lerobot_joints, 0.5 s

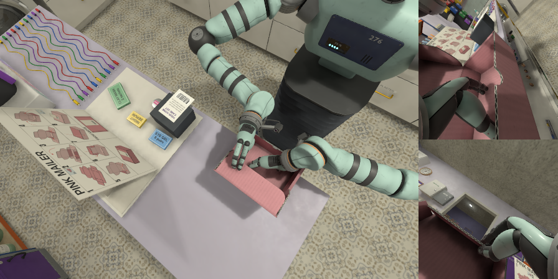R joints 67 52 -69 119 -10 -81 129, 587 -71 1037, 87 27 -42, 44 -1 90, 3, tips 13 30 104, 18 44 106, 4 47 106. L joints 72 39 -66 103 69 -69 42, 510 -6 863, 13 6 -99, -55 84 -2, 81, tips 14 8 102, 18 -89 104, 4 -90 105. Torso joints 211. Base. Camera 698 -23 1591, -21 -26 -94, -61 79 -9
{"right_j1.pos": 67.4, "right_j2.pos": 51.5, "right_j3.pos": -68.6, "right_j4.pos": 118.5, "right_j5.pos": -10.1, "right_j6.pos": -80.8, "right_j7.pos": 128.6, "right_grip.pos": 3, "right_thumb_x.pos": 13.2, "right_thumb_y.pos": 30.1, "right_thumb_z.pos": 104.5, "right_index_x.pos": 18.4, "right_index_y.pos": 43.7, "right_index_z.pos": 106.0, "right_middle_x.pos": 4.5, "right_middle_y.pos": 46.8, "right_middle_z.pos": 105.5, "left_j1.pos": 72.3, "left_j2.pos": 38.8, "left_j3.pos": -65.6, "left_j4.pos": 103.2, "left_j5.pos": 69.3, "left_j6.pos": -68.7, "left_j7.pos": 41.6, "left_grip.pos": 100, "left_thumb_x.pos": 13.5, "left_thumb_y.pos": 8.0, "left_thumb_z.pos": 102.0, "left_index_x.pos": 17.8, "left_index_y.pos": -88.8, "left_index_z.pos": 104.0, "left_middle_x.pos": 3.5, "left_middle_y.pos": -89.6, "left_middle_z.pos": 105.4, "t1.pos": 210.7, "forward.pos": 0.0, "left.pos": 0.0, "turn_left.pos": 0.0}

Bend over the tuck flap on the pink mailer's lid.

{"right_j1.pos": 70.2, "right_j2.pos": 54.2, "right_j3.pos": -62.2, "right_j4.pos": 128.5, "right_j5.pos": 14.8, "right_j6.pos": -88.6, "right_j7.pos": 122.0, "right_grip.pos": 24, "right_thumb_x.pos": 12.9, "right_thumb_y.pos": 20.5, "right_thumb_z.pos": 103.6, "right_index_x.pos": 19.4, "right_index_y.pos": 58.4, "right_index_z.pos": 104.8, "right_middle_x.pos": 4.7, "right_middle_y.pos": 56.7, "right_middle_z.pos": 105.5, "left_j1.pos": 71.5, "left_j2.pos": 38.6, "left_j3.pos": -65.7, "left_j4.pos": 102.6, "left_j5.pos": 68.5, "left_j6.pos": -67.9, "left_j7.pos": 41.4, "left_grip.pos": 100, "left_thumb_x.pos": 16.7, "left_thumb_y.pos": 6.2, "left_thumb_z.pos": 102.3, "left_index_x.pos": 17.9, "left_index_y.pos": -88.8, "left_index_z.pos": 103.9, "left_middle_x.pos": 3.6, "left_middle_y.pos": -89.7, "left_middle_z.pos": 104.7, "t1.pos": 211.3, "forward.pos": 0.1, "left.pos": 0.0, "turn_left.pos": 0.0}
